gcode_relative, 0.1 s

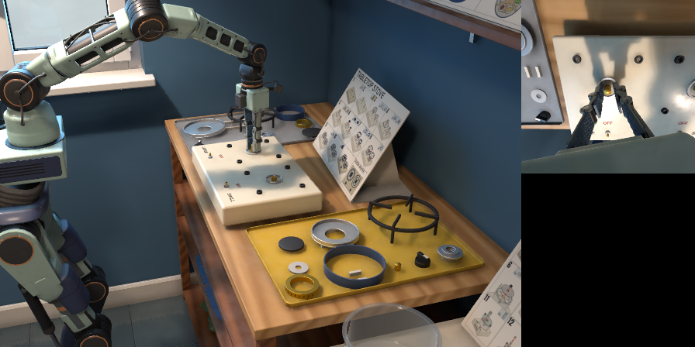R 647 47 929, 0 0 -100, 26 -96 0, 24. Base. Camera 172 -1599 1667, 26 86 -44, 96 -29 -1

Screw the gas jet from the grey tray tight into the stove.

G91 G1 X0.0 Y0.0 Z0.0 A0.0 B0.0 C0.0 S0.0
